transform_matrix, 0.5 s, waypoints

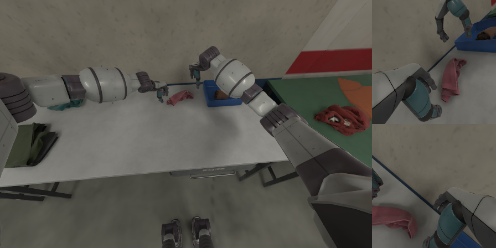R 903 -148 950, 4 1 -100, 99 16 4, 90, tips 21 3 153, 30 113 154, 6 113 154. L 835 84 880, 7 -5 -100, -93 37 -9, 46, tips 21 -25 153, 30 -91 155, 6 -92 154. Base. Head -6 54. Camera 156 -7 1485, 58 -6 -81, -10 -100 0
right matrix: -0.161 0.986 0.041 0.903 0.987 0.161 0.007 -0.148 0.000 0.042 -0.999 0.950; gripper: 0.090; thumb: 0.021 0.003 0.153; index: 0.030 0.113 0.154; middle: 0.006 0.113 0.154
left matrix: -0.372 -0.925 0.074 0.835 -0.928 0.368 -0.053 0.084 0.022 -0.088 -0.996 0.880; gripper: 0.046; thumb: 0.021 -0.025 0.153; index: 0.030 -0.091 0.155; middle: 0.006 -0.092 0.154
base: 0.000 0.000 0.000
head: -0.100 0.951

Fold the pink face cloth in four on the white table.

right matrix: -0.161 0.986 0.041 0.903 0.987 0.161 0.008 -0.148 0.001 0.042 -0.999 0.950; middle: 0.006 0.114 0.154
left matrix: 0.050 -0.998 0.041 0.844 -0.999 -0.051 -0.005 0.070 0.007 -0.040 -0.999 0.848; thumb: 0.022 -0.025 0.153; index: 0.030 -0.091 0.154
head: -0.097 0.949
